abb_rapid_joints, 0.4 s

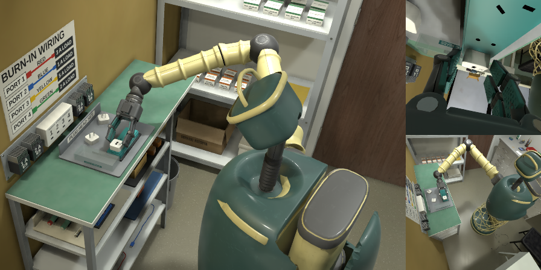R joints 120 50 48 104 -15 -54 88, 689 -129 69, -20 79 -58, -97 -26 0, 53. Torso joints 517. Base. Camera -232 854 1203, 39 -67 -63, -82 -56 9
MoveAbsJ [119.8,49.9,48.3,104.3,-14.7,-53.7,88.2], vmax, fine, tool0;
g_MoveTo 53.1;
Set_torso [516.5];
Set_base [0.0,0.0,0.0];

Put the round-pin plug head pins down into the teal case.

MoveAbsJ [126.5,42.9,46.6,101.0,-21.5,-62.6,90.7], vmax, fine, tool0;
